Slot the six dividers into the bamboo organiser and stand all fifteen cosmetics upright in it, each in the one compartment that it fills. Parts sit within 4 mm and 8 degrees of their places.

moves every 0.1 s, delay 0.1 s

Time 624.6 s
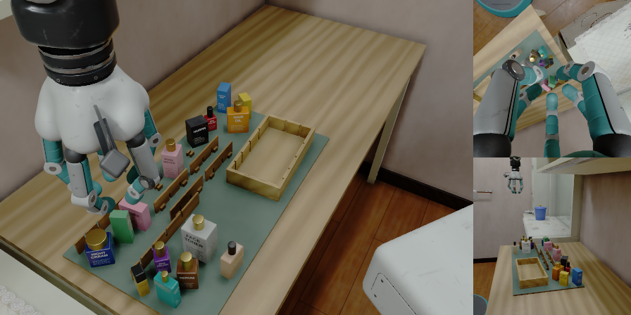C543 R468588332500600500413500549031t500476646i522493646m513519646r486519646l478493646e557478316

R502524500e497523500
R502526500e496523500
R502523499e497522500
R501519499e498521500
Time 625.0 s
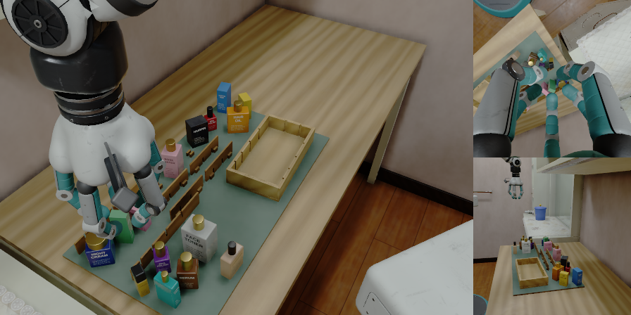C543 R468597332500600500413500549031t500476646i522493646m513519646r486519646l478493646e557487317

R501518500e499521500
R501520500e498522500
R501521500e498522500
R501520500e499521500
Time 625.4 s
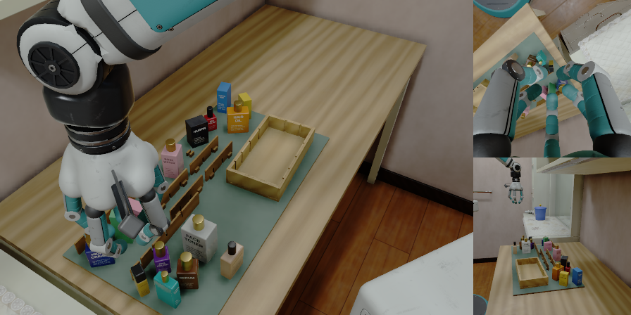C543 R468608332500600500413500549031t500476646i522493646m513519646r486519646l478493646e557496317

R502518500e499521500
R502519500e499521500
R502520500e498521500
R501519500e498521500
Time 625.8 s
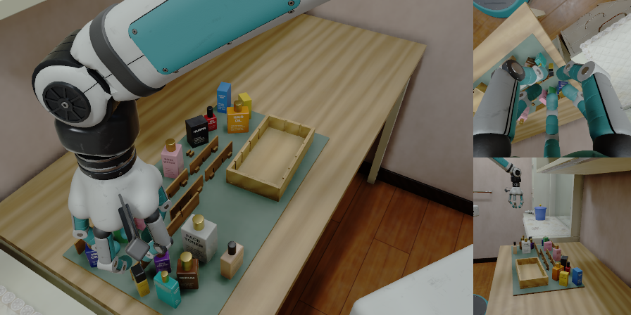C543 R468616332500600500413500549031t500476646i522493646m513519646r486519646l478493646e557505317

R501518500e499521500
R501518499e499521499
R501520499e499521500
R501520500e499521500
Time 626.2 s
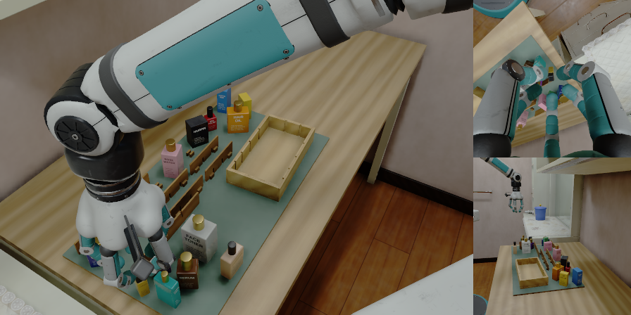C543 R468625332500600500413500549031t500476646i522493646m513519646r486519646l478493646e557513317

R502520500e499522500
R502520500e499522500
R501520500e499522500
R501521500e498522500
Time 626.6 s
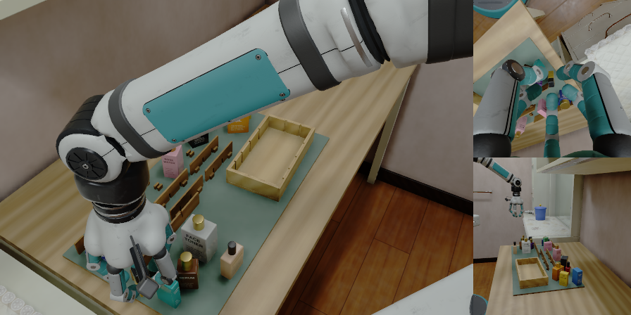C543 R468634332500600500413500549031t500476646i522493646m513519646r486519646l478493646e557522317

R501520500e499522500
R501520500e499522500
R501520500e499522500
R502520500e499522500
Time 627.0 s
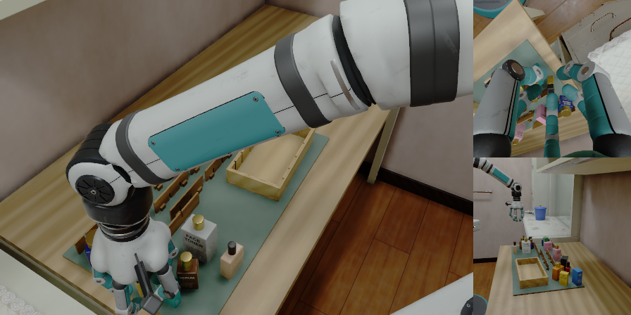C543 R468643332500600500413500549031t500476646i522493646m513519646r486519646l478493646e557531317

R502520499e499522500
R501517499e500521499
R501514500e501520499
R501509500e500515500
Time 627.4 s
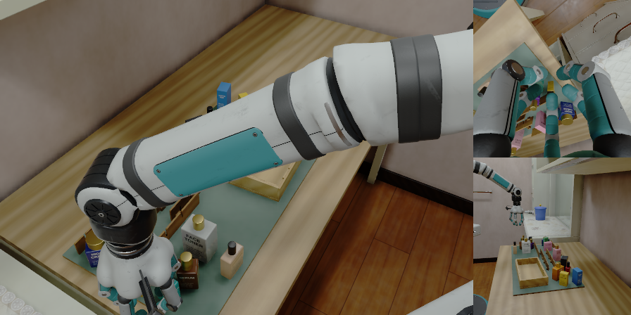C543 R468651332500600500413500549031t500476646i522493646m513519646r486519646l478493646e557540316

R501504500e499508500
hold
hold
hold
B505498500
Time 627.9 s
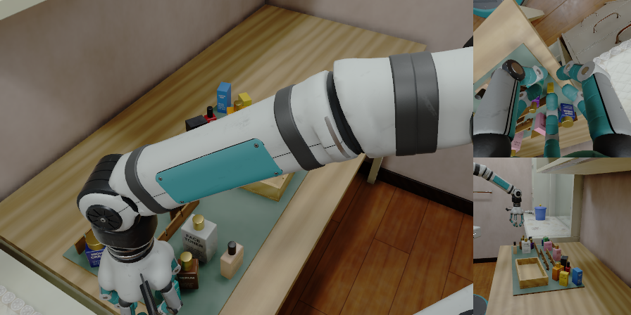C543 R468653332500600500413500549031t500476646i522493646m513519646r486519646l478493646e557544316

B515493500
B526488500
B536484499
B543481499
